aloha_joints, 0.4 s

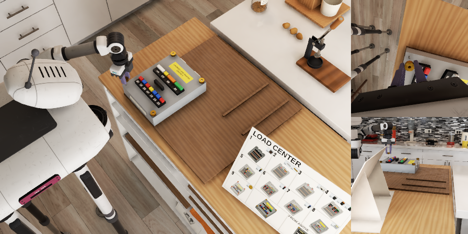R joints -107 110 59 131 55 98 -150, 488 163 128, 1 0 -100, 88 47 1, 23. Torso joints 542. Base. Camera 64 -862 1476, 29 46 -84, 79 -61 -6
[-1.865, 1.913, 1.035, 2.290, 0.961, 1.707, -2.623, 0.21, 0.542, 0.000, 0.000, 0.000]

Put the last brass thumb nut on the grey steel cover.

[-1.888, 1.915, 1.055, 2.291, 0.970, 1.693, -2.661, 0.00, 0.542, 0.000, 0.000, 0.000]
